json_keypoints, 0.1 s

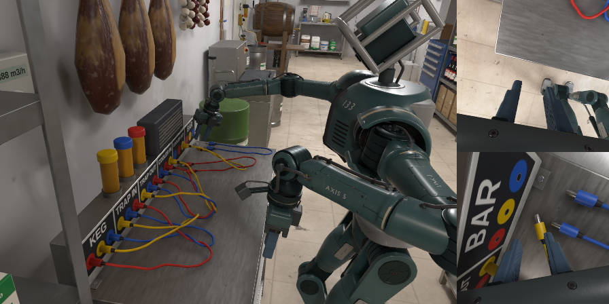R 638 -365 69, 32 4 -95, -75 -60 -28, 32. L 286 379 142, 14 0 -99, 1 -100 0, 32. Base. Camera 273 1003 647, 16 -90 -42, -98 -19 3
{"right": {"points": [600.0, -369.6, 182.5, 658.1, -349.2, 76.3, 618.8, -380.4, 61.7]}, "left": {"points": [269.6, 378.7, 260.5, 286.7, 352.5, 141.7, 286.1, 404.8, 141.6]}, "base": [0.0, 0.0, 0.000]}

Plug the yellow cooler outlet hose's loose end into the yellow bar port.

{"right": {"points": [600.0, -368.3, 181.1, 657.9, -348.3, 74.7, 618.9, -380.0, 60.3]}, "left": {"points": [269.7, 378.5, 260.5, 286.7, 352.4, 141.7, 286.2, 404.7, 141.6]}, "base": [0.2, 0.0, 0.000]}
